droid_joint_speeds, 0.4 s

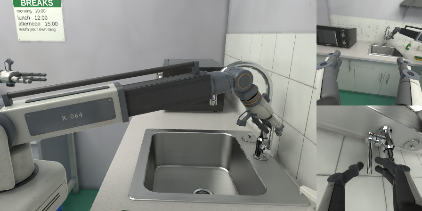R joints 63 97 217 3 -56 -95, 423 -872 310, 35 -57 -75, 85 52 0, 26, tips 0 -22 145, 12 21 147, -12 21 147. L joints 21 92 101 86 -99 4, 587 116 415, 20 -98 -7, -98 -21 5, 126, tips 0 75 145, 12 -74 147, -12 -74 147. Torso joints 641. Camera -405 -637 617, 94 18 -28, 19 -98 1

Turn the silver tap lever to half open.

[0.00, 0.00, 0.000, 0.00, 0.00, 0.00, 0.88, 0.000, 0.014, -0.001, 0.000, -0.013, 0.000, 0.000, -0.014, 0.000, 0.00, 0.00, 0.000, 0.00, 0.00, 0.00, 0.00, 0.000, 0.000, 0.000, 0.000, 0.000, 0.000, 0.000, 0.000, 0.000, 0.000]
